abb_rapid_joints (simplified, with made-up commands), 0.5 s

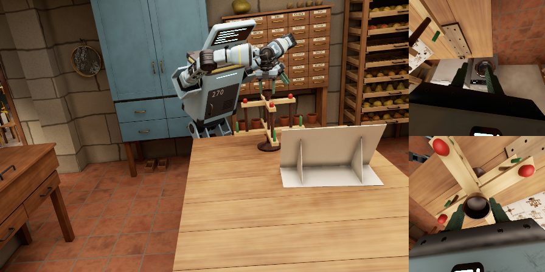R joints 143 7 -111 64 123 -89 105, 565 -44 1133, 0 0 -100, 82 58 0, 55. L joints 149 39 -107 122 -96 93 108, 480 209 1126, 49 29 -82, -50 87 1, 40. Torso joints 438. Base. Camera 1782 -1245 1567, -79 49 -36, 56 82 -11
T_ROB_R: MoveAbsJ [142.6,7.2,-111.2,63.7,123.3,-89.1,105.4], v10, fine, tool0;
T_ROB_R: g_MoveTo 55.5;
T_ROB_L: MoveAbsJ [149.1,39.0,-107.3,122.1,-95.7,92.9,108.2], v10, fine, tool0;
T_ROB_L: g_MoveTo 40.5;
Set_torso [438.1];
Set_base [0.0,0.0,0.0];

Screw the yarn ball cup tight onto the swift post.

T_ROB_R: MoveAbsJ [145.3,6.0,-116.1,63.3,128.0,-87.2,141.8], v40, fine, tool0;
T_ROB_R: g_MoveTo 51.7;
T_ROB_L: MoveAbsJ [149.3,39.0,-107.2,122.1,-95.7,93.0,108.1], v10, fine, tool0;
Set_base [-0.1,-0.1,0.0];
